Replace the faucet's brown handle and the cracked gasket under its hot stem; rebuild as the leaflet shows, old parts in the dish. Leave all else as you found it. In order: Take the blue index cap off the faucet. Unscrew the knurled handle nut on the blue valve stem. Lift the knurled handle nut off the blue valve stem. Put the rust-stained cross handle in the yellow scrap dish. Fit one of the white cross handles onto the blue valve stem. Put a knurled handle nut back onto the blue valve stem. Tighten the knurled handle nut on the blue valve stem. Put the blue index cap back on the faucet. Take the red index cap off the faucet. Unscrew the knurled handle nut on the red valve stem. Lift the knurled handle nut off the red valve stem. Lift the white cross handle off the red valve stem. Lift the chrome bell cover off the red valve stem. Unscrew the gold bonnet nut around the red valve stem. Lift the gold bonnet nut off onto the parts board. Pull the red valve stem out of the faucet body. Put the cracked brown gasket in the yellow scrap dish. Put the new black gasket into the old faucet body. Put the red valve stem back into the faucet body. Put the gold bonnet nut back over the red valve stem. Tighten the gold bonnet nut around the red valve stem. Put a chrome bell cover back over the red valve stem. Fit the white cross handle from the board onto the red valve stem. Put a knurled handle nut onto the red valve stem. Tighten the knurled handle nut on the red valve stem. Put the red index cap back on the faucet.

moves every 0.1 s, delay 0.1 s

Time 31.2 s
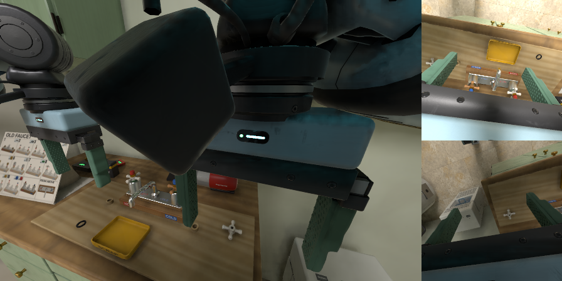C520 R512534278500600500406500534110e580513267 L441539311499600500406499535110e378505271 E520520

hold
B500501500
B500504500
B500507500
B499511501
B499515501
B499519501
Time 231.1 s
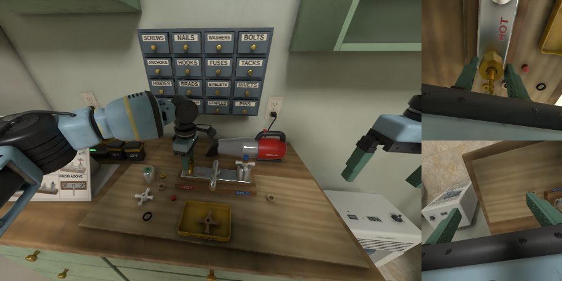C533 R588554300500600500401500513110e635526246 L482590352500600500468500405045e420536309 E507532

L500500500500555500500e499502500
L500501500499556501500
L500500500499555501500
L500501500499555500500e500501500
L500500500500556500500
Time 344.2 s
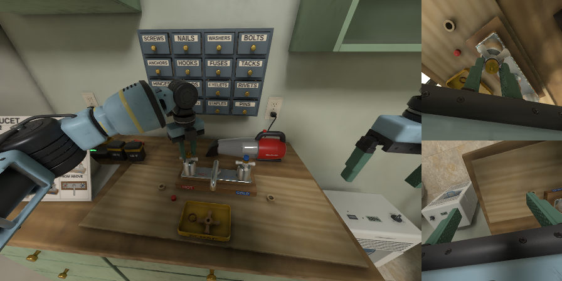C533 R588554300500600500401500513110e635527247 L483579353500600500577500564029e422539309 E507532

L500500500501445500500
L500500500500445500500e501497500
L500500500500444499500
L500500500501444499500
L500500500501445500500e500498500
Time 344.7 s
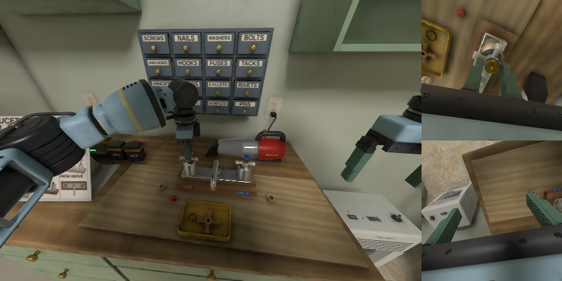C533 R588554300500600500401500513110e635527247 L482579353500600500483500599029e422539309 E507532

L500500500500444500500
L500499500500444500500
L500500500500444499500e500498500
L500500500501444499500
L500500500501445500500
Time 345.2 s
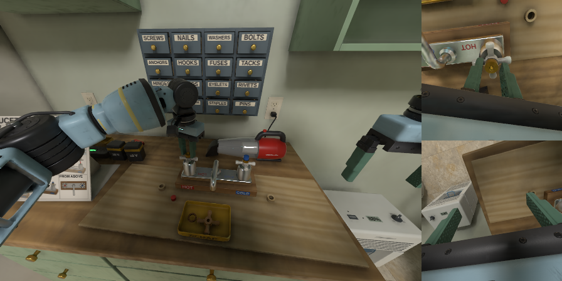C533 R588554300500600500401500513110e635526246 L483579353500600500406500535029e422538309 E507532

L500501500500445500500e501497500
L500500500500444500500
L500499500501444500500
L500500500501444499500e498497499
L500500500501445499500
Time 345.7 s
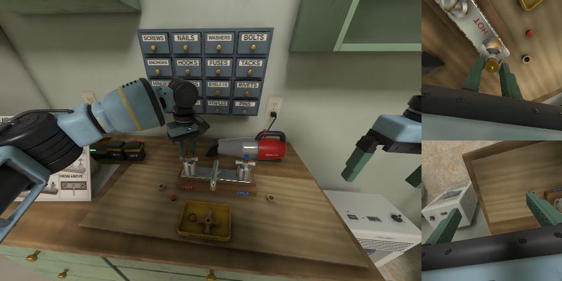C533 R588554300500600500401500513110e635526246 L483579353499600500422500437029e422537309 E507532

L500499500500445500500
L500500500500445500500e500496499
L500500500501448500500
L500500500501467500500
hold
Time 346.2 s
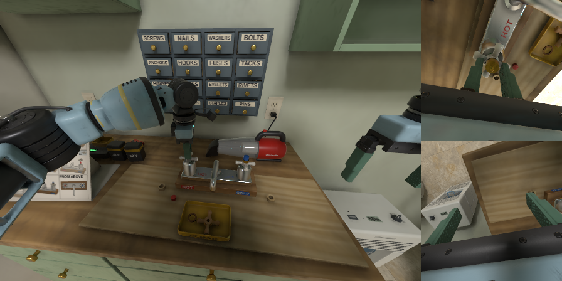C533 R588554300500600500401500513110e635526246 L483579353500600500513500401029e421535309 E507532

hold
L500500500500500500500
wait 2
L500500500500523500471
L500500500499546500500
L500500500499555500500
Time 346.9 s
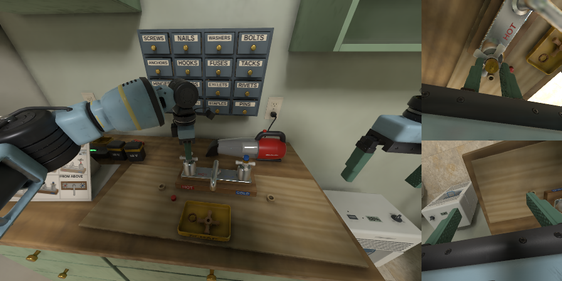C533 R588554300500600500401500513110e635527247 L483579353500600500510500401028e421536309 E507532

L500500500499556500500e500500500
L500500500499556500500
L500500500499556500500
L500500500500556500500
L500500500500556501500e500501500
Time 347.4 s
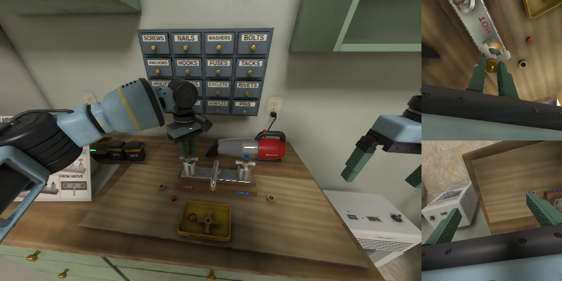C533 R588554300500600500401500513110e635527247 L483579353500600500419500441020e421537309 E507532

L500500500499555501500
L500500500499555501500
L500500500500556500500e500499500
L500500500500556500500
L500500500500556501500
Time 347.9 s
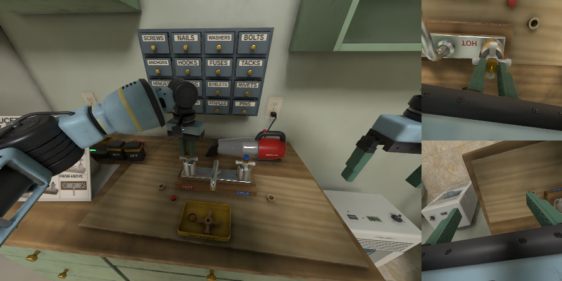C533 R588554300500600500401500513110e635526246 L483579353500600500408500540020e421538309 E507532

L500500500499556501500
L500500500499555500500e500500500
L500500500500556500500
L500500500500556500500
L500500500499555500500
